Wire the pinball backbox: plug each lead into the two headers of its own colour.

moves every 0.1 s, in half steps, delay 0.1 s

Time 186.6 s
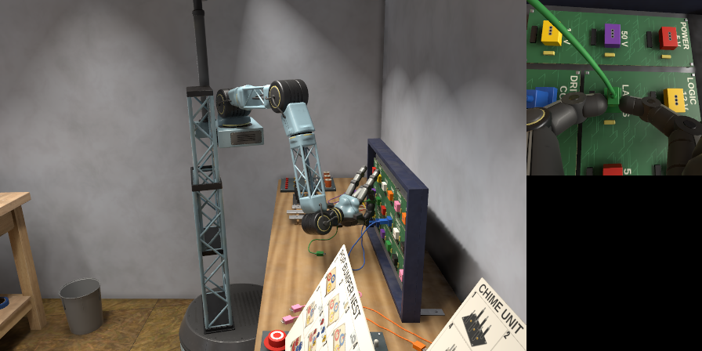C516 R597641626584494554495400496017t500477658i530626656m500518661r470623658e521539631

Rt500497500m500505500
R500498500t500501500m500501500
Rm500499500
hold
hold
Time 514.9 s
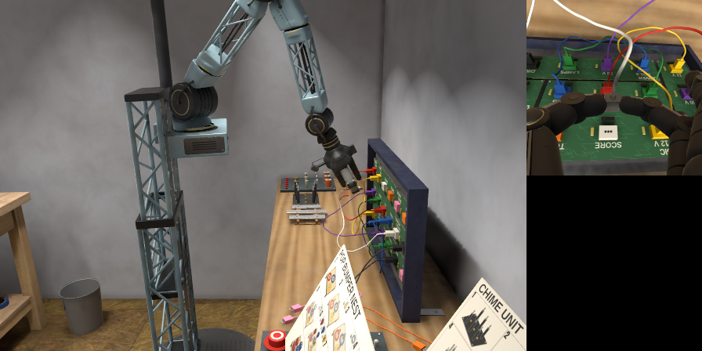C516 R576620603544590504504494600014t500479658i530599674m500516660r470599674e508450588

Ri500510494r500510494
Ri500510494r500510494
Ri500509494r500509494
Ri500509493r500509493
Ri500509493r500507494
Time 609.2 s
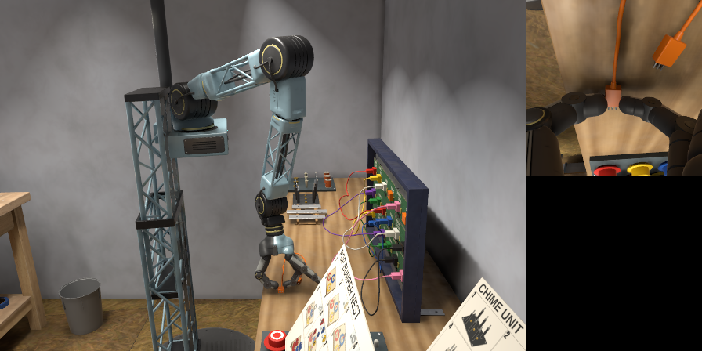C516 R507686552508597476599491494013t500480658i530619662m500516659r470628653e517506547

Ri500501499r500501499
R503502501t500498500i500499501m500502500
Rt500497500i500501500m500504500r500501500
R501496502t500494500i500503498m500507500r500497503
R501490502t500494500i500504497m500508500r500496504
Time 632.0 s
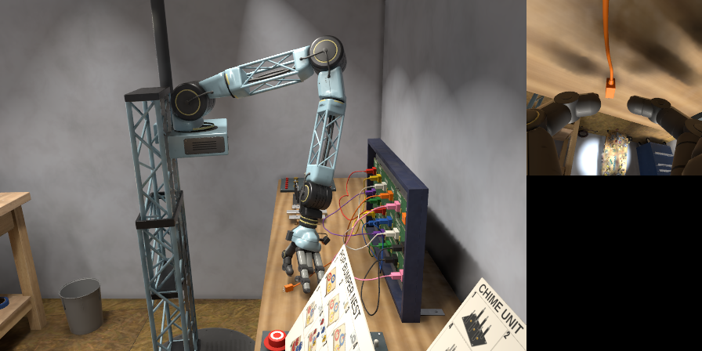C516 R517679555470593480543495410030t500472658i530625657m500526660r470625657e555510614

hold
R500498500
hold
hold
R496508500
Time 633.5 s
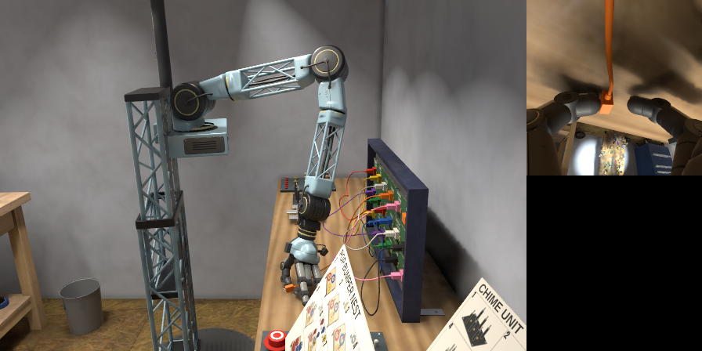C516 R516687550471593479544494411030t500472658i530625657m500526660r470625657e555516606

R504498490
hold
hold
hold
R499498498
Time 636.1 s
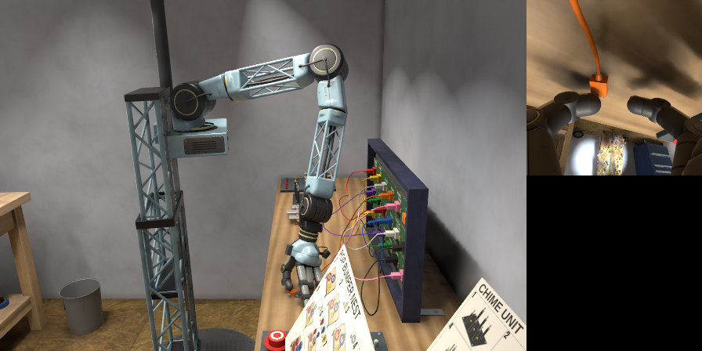C516 R516685542471593479545494411030t500472658i530625657m500526660r470625657e554515602

R512500512498494501500
R512500512500494500500
R510500509
R507500506500496500500
hold
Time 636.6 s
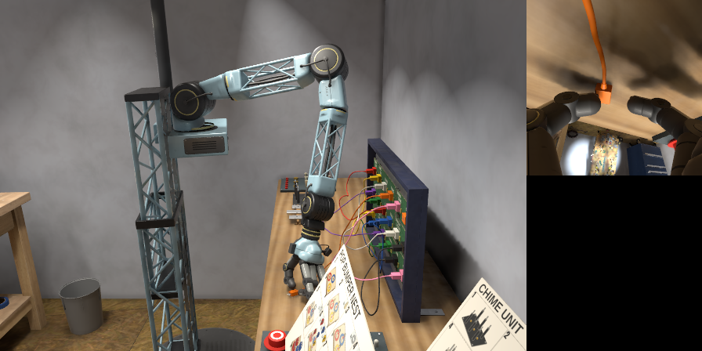C516 R519685545472593478549494413030t500472658i530625657m500526660r470625657e555515606

hold
hold
hold
hold
R499502503
R498504505
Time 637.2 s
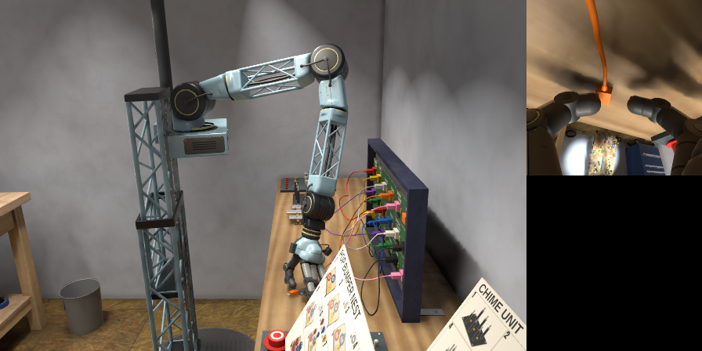C516 R519685545472593477550494414030t500472658i530625657m500526660r470625657e555514606

R498504505
R500508504501500502500
R499510503498500505500
R500500500500500500500
R501498502500500500500
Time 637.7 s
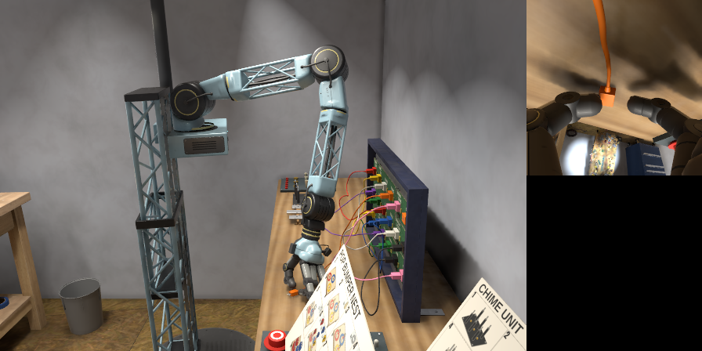C516 R519686546470593477550494414028t500474656i530625657m500526660r470625657e555516608

hold
hold
hold
hold
hold
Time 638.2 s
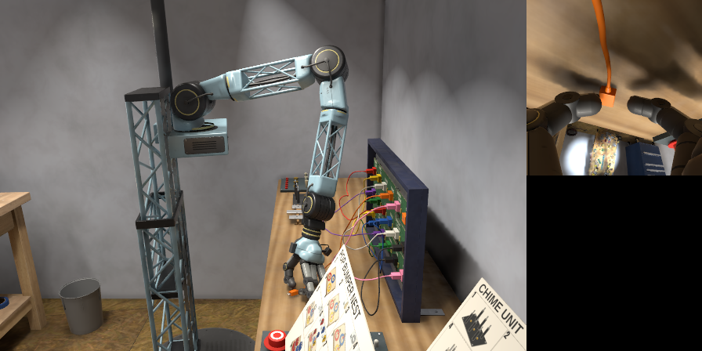C516 R519685546471593477550494413029t500473658i530625657m500526660r470625657e555516608

hold
R500498500496498502500t500501501m500498500
R501498502493496503500t500504500m500495499
R502498504489496500500t500501499i500498502m500497498r500498502
R502498504487494499500t500503499i500494505m500495498r500494505
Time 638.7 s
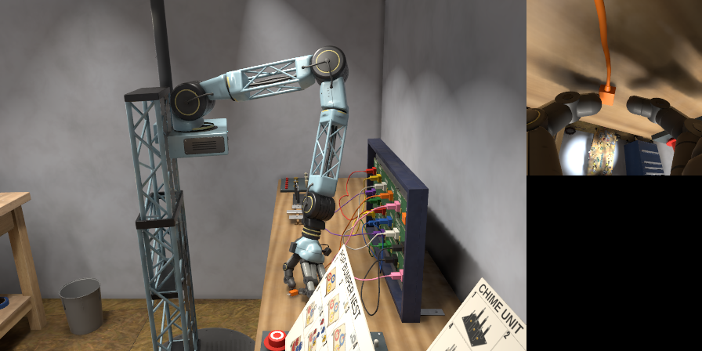C516 R519685546470592474551492415025t500475658i530625657m500523660r470625657e557517613

R500498500484492498500t500502499i500493506r500493506
R502500504484490498500i500492506m500497499r500492506
R502500504484492498500t500502499i500492506m500497499r500492506
R502500504486494497500t500502500i500492506r500492506
Rt500500501i500509493m500502502r500509493
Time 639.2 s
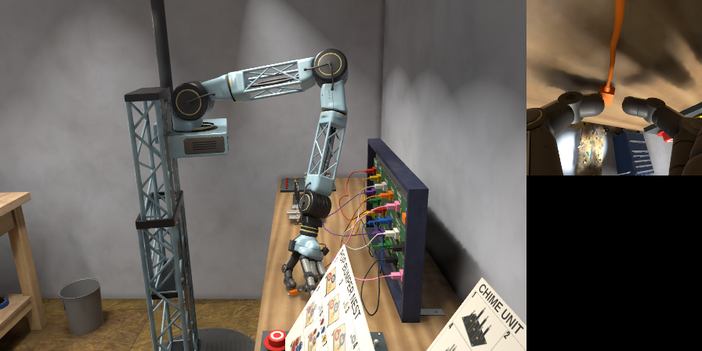C516 R519684547474588460556480420018t500477657i530615665m500518658r470615665e558520621

R500500500t500500501
hold
hold
R500500500
Rt500502500m500498500
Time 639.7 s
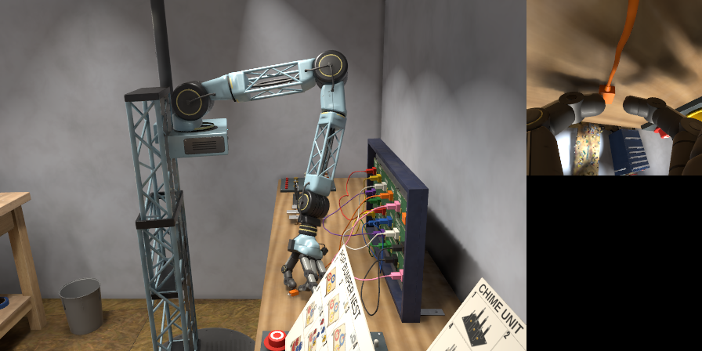C516 R519684547475587458557478421020t500477657i530624657m500521660r470624657e559520621

Rt500505500m500495500
hold
Rt500504500m500496500
Rt500500499i500499501m500498499
Rt500501499i500494505m500496498r500496503
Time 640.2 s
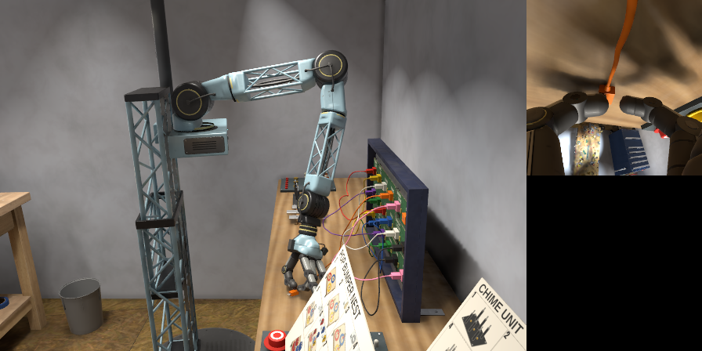C516 R519684547475587458557478421011t500482658i530624657m500516660r470624657e559520621

Rt500501500i500500499m500499500r500500499
Rt500500501i500501499m500499500r500501499
Rt500502500i500497503m500497499r500496503
R501500502t500500501i500502499m500500501r500502499
Rt500501500m500501501
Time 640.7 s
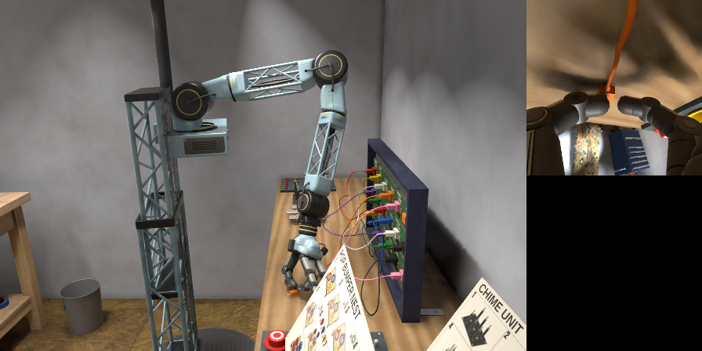C516 R519684547475587458557478421007t500482657i530622659m500513659r470622659e559520622

R499502503i500503497
R499502503
R499502503
R499500503t500500501i500503497
hold
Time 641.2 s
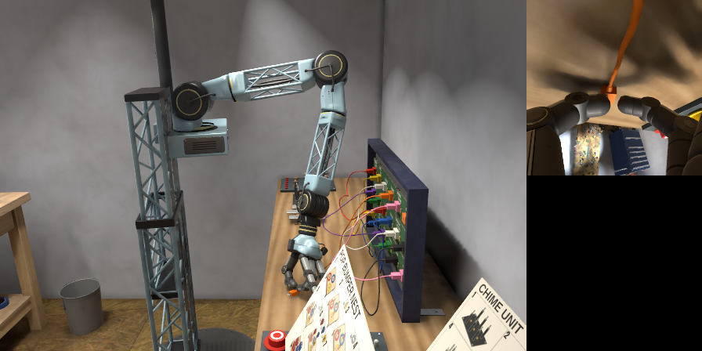C516 R519685547475587458557478421008t500483657i530622660m500514660r470624658e559520622

hold
hold
hold
R501502502497500499500
R497502503492500497500
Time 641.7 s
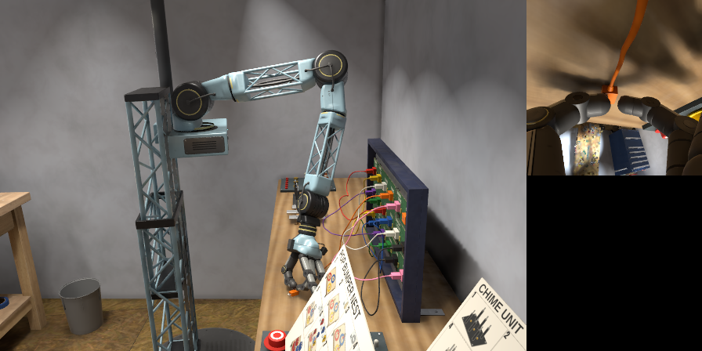C516 R519684547475587458557478421007t500483658i530622659m500514660r470624658e559520622

R497500508490498496500
R495502509
R498502510
R495502509
R497504508t500499500
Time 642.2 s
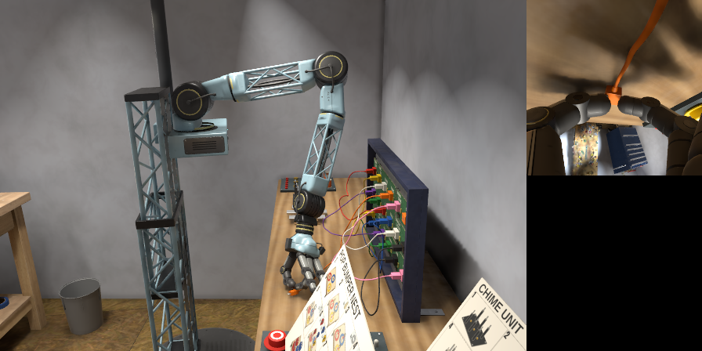C516 R518685549477586454557473422007t500484658i530622659m500514660r470624658e559520623

hold
R500504500
hold
R500502500
hold
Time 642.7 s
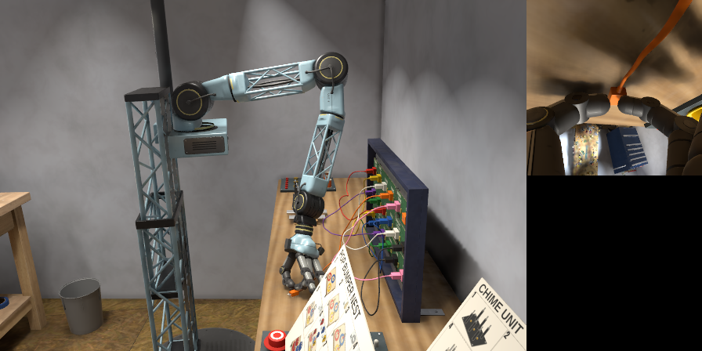C516 R518685550477586454557473422008t500483658i530622659m500514660r470624658e559521623

hold
hold
R501502497t500497500m500504500
R503502497t500496500m500505500
R504502494t500496500
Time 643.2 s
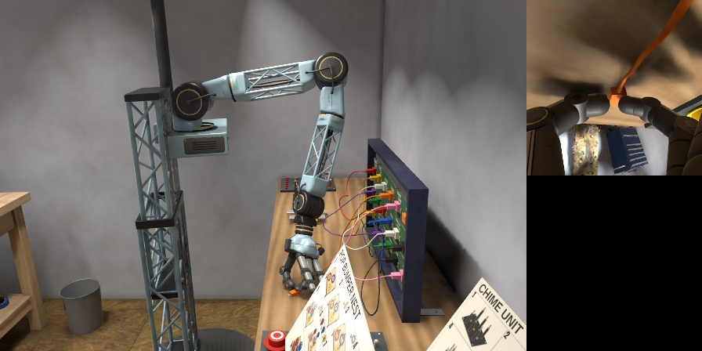C516 R518686549477586454557473422013t500481658i530622659m500517660r470624658e559521623

R506502493
R505502491
R504502494
R503504497
hold
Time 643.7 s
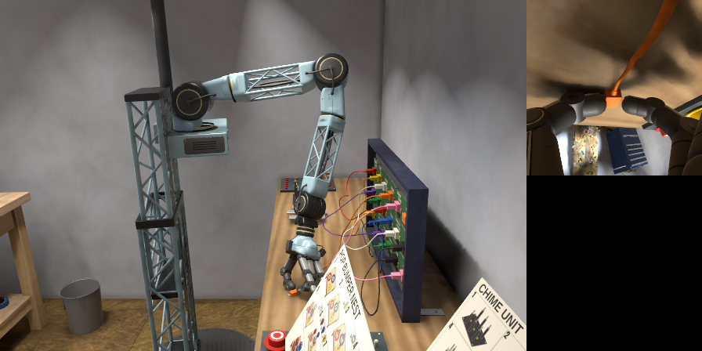C516 R518686548477586454557473422017t500479658i530622659m500519660r470624658e559522623

hold
hold
R502502499505502502500t500497500m500503500
R503502497510504504500
R502502495513506505500
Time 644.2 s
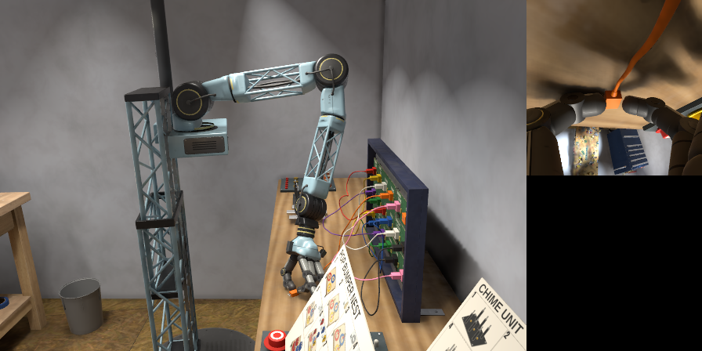C516 R519687548476587457556476421021t500477658i530622659m500521660r470624658e559522622

R503504497516506506500t500499500m500501500
R503504497518506507500
R501504497518508507500
R501504497514506507500
R500504500509504505500
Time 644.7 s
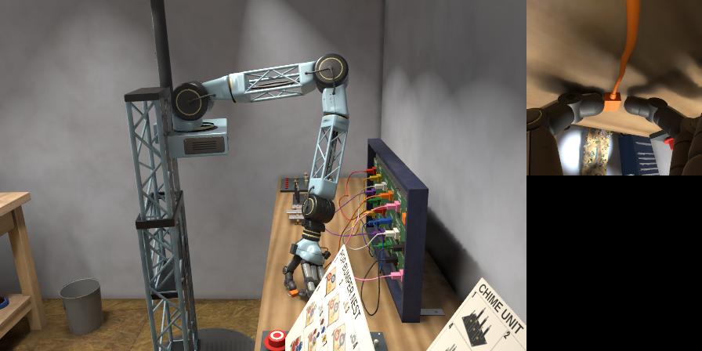C516 R519688547468590471553491415022t500476658i530622659m500522660r470624658e559523620

hold
hold
hold
hold
Rt500502500i500502498m500498500
Rt500505500m500495500
